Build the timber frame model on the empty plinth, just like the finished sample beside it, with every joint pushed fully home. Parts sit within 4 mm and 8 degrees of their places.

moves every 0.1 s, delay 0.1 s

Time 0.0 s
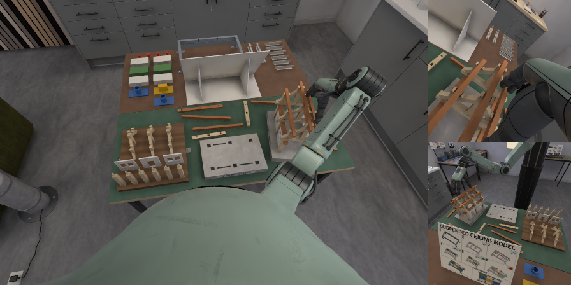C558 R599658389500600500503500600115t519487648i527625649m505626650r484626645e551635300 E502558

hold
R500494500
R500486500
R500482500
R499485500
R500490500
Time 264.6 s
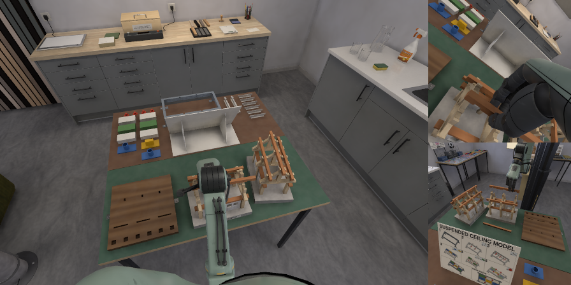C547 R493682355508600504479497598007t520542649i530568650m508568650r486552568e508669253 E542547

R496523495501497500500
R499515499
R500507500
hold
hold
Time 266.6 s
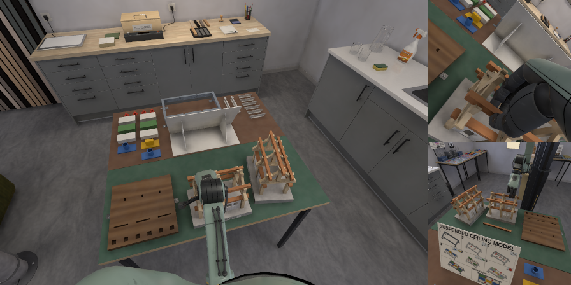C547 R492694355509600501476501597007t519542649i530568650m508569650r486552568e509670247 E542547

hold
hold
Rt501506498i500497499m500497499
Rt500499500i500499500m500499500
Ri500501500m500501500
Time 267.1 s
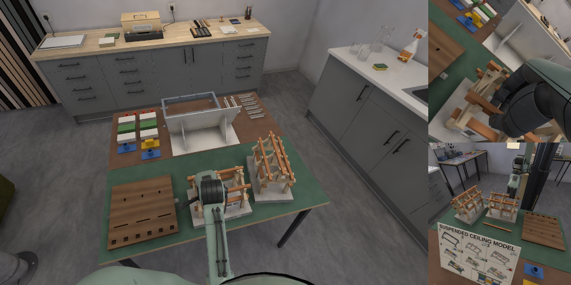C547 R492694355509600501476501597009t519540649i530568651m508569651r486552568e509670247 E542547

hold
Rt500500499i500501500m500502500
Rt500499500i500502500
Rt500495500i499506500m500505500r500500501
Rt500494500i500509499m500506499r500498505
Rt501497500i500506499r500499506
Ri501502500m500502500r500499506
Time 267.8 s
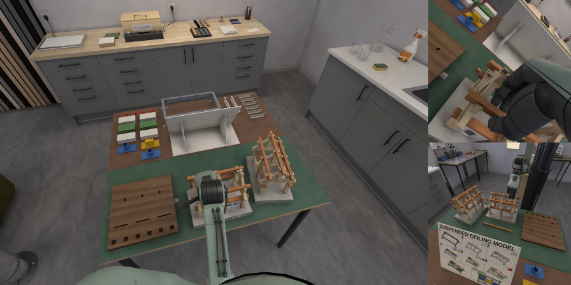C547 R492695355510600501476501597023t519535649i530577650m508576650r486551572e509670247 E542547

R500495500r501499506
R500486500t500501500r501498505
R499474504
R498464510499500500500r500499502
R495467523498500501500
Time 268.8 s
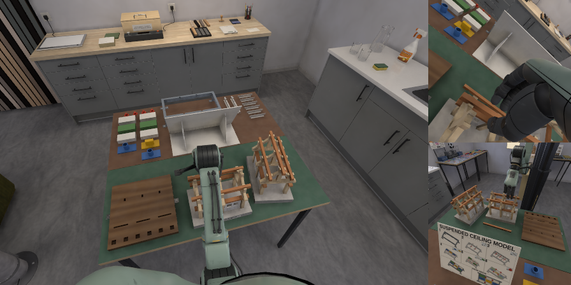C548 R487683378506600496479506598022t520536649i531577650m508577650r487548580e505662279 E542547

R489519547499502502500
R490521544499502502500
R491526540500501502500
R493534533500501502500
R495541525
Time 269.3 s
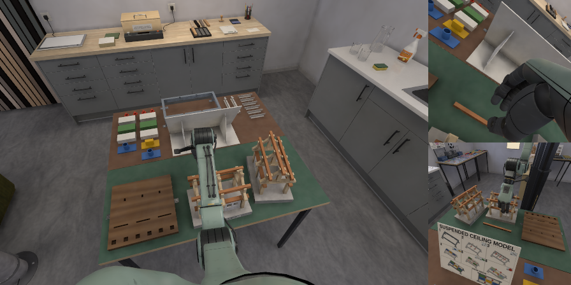C548 R481697404503599490481510598022t520536649i531577650m508577650r487548580e502652297 E542547

R497547514
R498550506
R499546501
R499538500
R499528499
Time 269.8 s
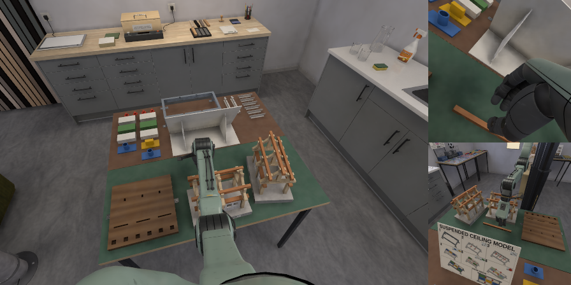C547 R480720409502600490481510598022t520536649i531577650m508577650r487548580e501649301 E542547

R500518499
R500509499
hold
R500500499500500500500
hold
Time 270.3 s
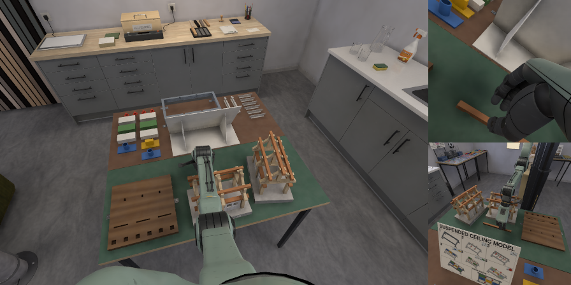C547 R480726409502600491481509598022t520536649i531577650m508577650r487548580e501649302 E542547

R500502500
R500512500
R500521500500501500500
R499524499
R499521500
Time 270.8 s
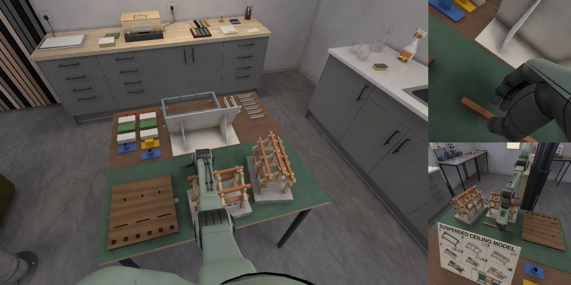C547 R480734409502600491482509598022t520536649i531577650m508577650r487548580e500646304 E542547

R500517499
R500510500
hold
hold
R500500499
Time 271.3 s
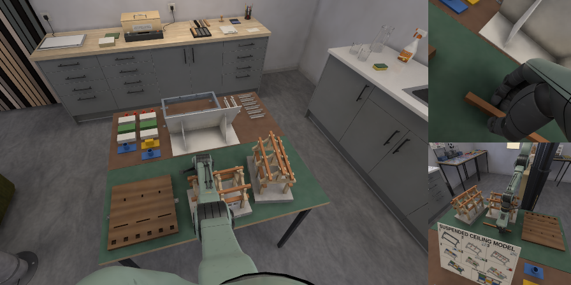C547 R480739409502600491482509598022t520536649i531577650m508577650r487548580e500644307 E542547

hold
Rt500502500i500497500m500497500
Rt500505500i500494500m500495500
Ri500494500m500494500
Rt500504500i500494500m500494500
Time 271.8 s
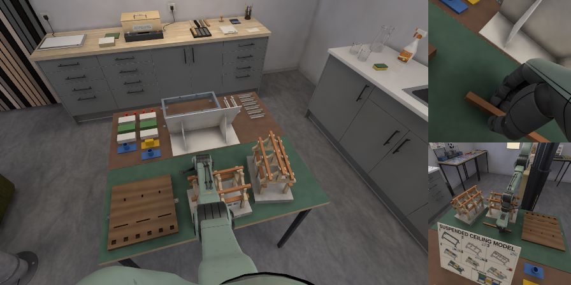C547 R480739408502600491482509598012t520540649i531571650m508571650r487548580e500644307 E542547

Rt500504500i500494500m500494500
Rt500499500i500494500m500500499
Rt500503499i499498499m500498499
Rt501508497i499497498m500496498r500500498
Rt501513496i499496498m500494498r500500496
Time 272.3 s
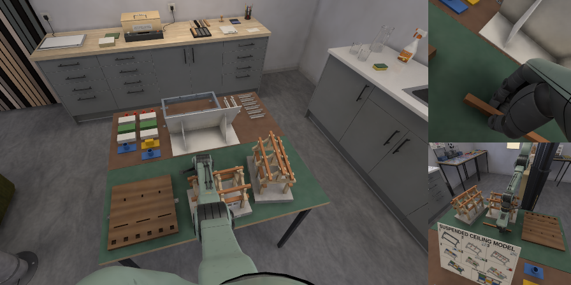C547 R480739408502600491482509598009t520540649i531568650m508569650r487548579e500644307 E542547

Rt501513496i499495498
R500498500r500500496
R500493500t501511497m499494497r500500497
R501485500r500500497
R501473500r500501497
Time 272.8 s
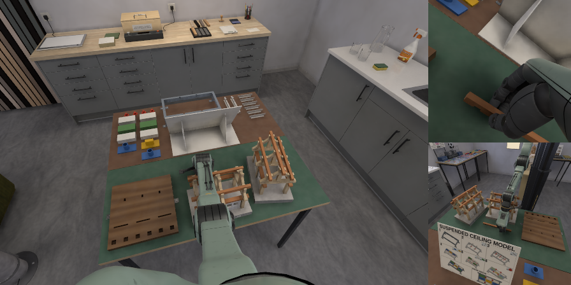C548 R480736408502600491482509598008t520542648i531568650m508569650r487548573e500646305 E542547

R500463500
R500455500r500501497
R500450499
R501448497r500501497
R502450491
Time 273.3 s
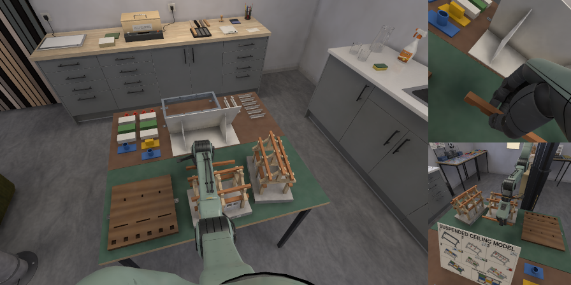C547 R480711408502600492482508598008t520542648i531568650m508569650r487550569e501651298 E542547

R504453484500499500500
R506457477501499501500r500501499
R507463469501499501500
R508467464501499500500
R509470461501498500500
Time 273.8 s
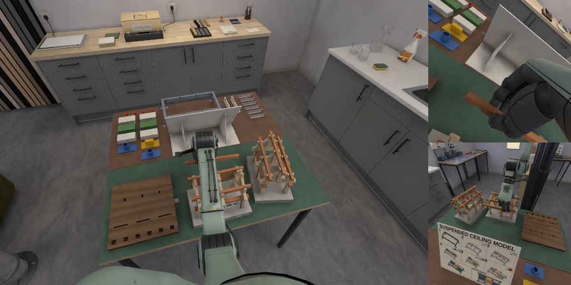C547 R483688394501600496481504598008t520542648i531568650m508569650r487551567e504658287 E542547

R509471459501498501500
R510472458501498501500
R510474458501498500500
R509482462501499500500
R507491468501499500500
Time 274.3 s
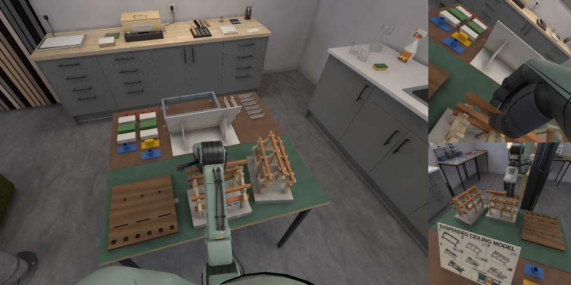C547 R488674372500600501478499598008t520542648i531568650m508569650r487551567e507665272 E542547

R504502481
R502510494
R501509500
hold
hold
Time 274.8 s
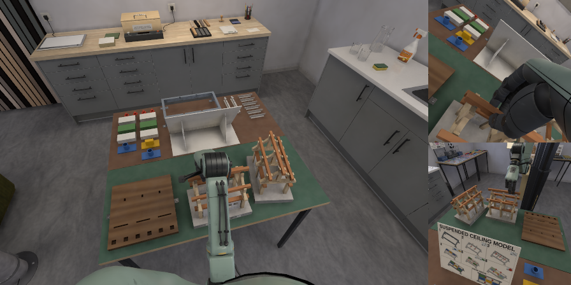C548 R490676366500600501477499597008t520542648i531568650m508569650r487551567e508667266 E542547

hold
hold
hold
R500502500500500499500
R500504499499499498500
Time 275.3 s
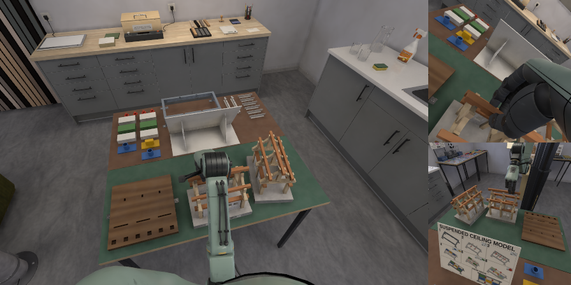C548 R490677366501600501477500597008t520542648i531568650m508569650r487551567e508667266 E542547

R500505498499499498500
R499505499500500498500
R499505500
R500504501
R500504501
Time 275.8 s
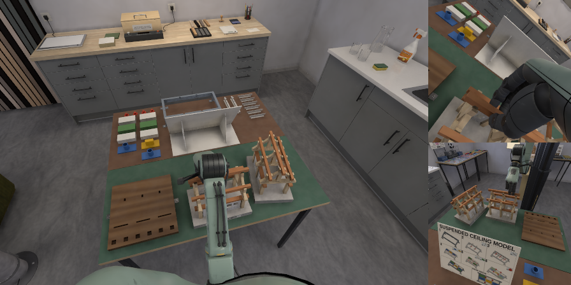C547 R490679366503600500477501597008t520542648i531568650m508569650r487551567e507667265 E542547

R500505501
R500507500
R500508500
R500507500
R500505500
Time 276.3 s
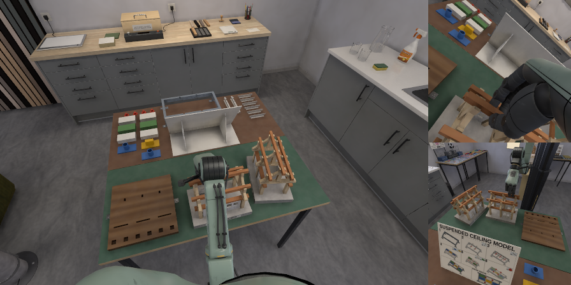C547 R490683366503600500477501597008t520542648i531568650m508569650r487551567e507667263 E542547

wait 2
Rt500505499i500497499m500497499
Rt500499500i500499500m500499500
Ri500501500m500501500
hold
Rt500500499i500502500m500502500
Rt500499500
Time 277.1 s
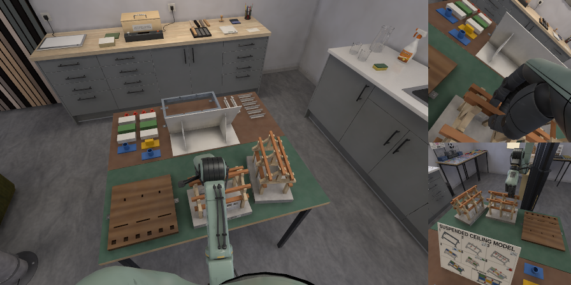C547 R490684366503600500477501597011t519540648i531569650m508570650r487551567e507667263 E542547

Rt500495500i500505500m500505500r500500501
Rt500492501i500510500m500509500r500498506
Rt500490500i500512500m500511500
Rt500489500i500512500m500511500r500499507
Rt500489500i500511500m500511500r500499506
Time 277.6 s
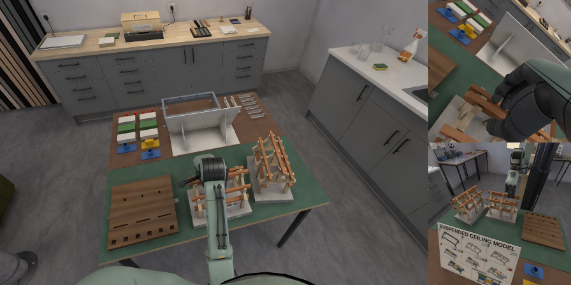C547 R490684366503600500477501597036t519528648i531583650m508583650r487549574e508667263 E542547

Rt500489500i500511500m500511500r500499505
Rt500489500i500510500m500511500r500499503
Rt500489500i500510500m500511500r500500502
Rm500507500
Rt500497500
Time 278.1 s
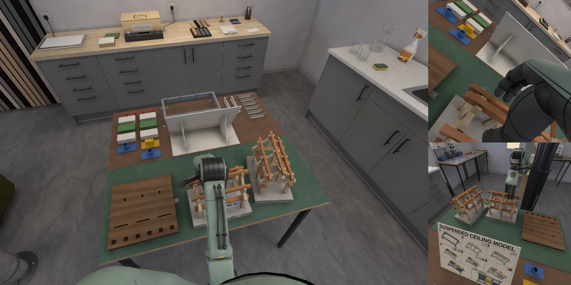C547 R490684366503600500477500597070t519511649i531600650m508600650r487548580e507667263 E542547

hold
hold
R500495500
R500486500
R504478495
R511473486500499500500
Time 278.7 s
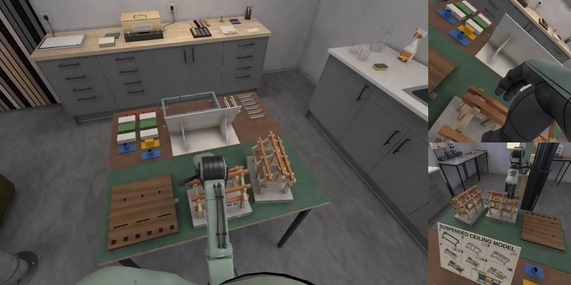C547 R490679366503600501477500597070t519511649i531600650m508601650r487548580e507667265 E542547

R520473476499499501500
R528477467499499502500
R530481465499498502500
R526485469
R520489476499499501500
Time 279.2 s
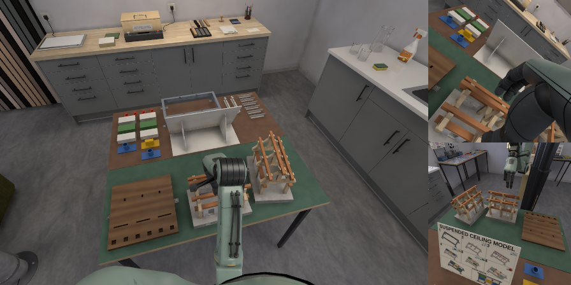C547 R503666350500600501474499597070t519511649i531600650m508601650r487548580e511668260 E542547

R514493484
R508497491
hold
hold
R500500500
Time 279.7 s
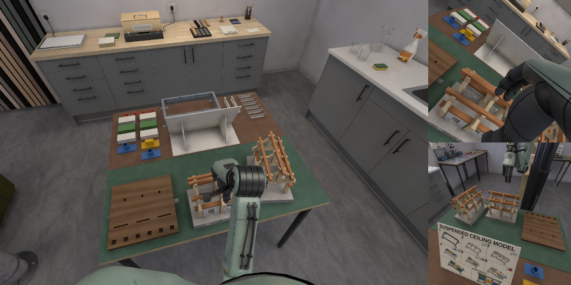C547 R508664345500600500474499596070t519511649i531600650m508601650r487548580e512668258 E542547

hold
hold
hold
hold
hold
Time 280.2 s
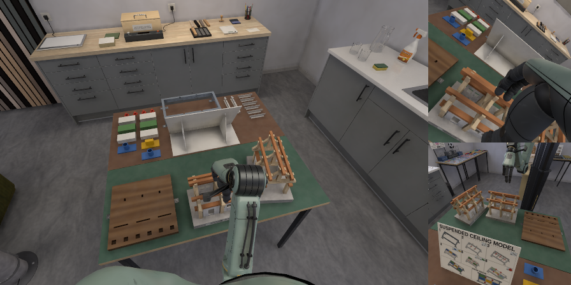C547 R508664345500600500474500596070t519511649i531600650m508601650r487548580e512668258 E542547

hold
hold
hold
hold
hold
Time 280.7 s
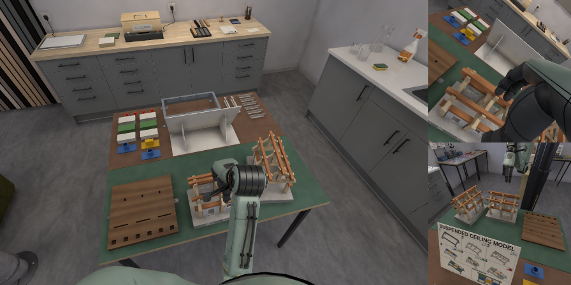C547 R508664345500600500474500596070t519511649i531600650m508601650r487548580e512668258 E542547

done
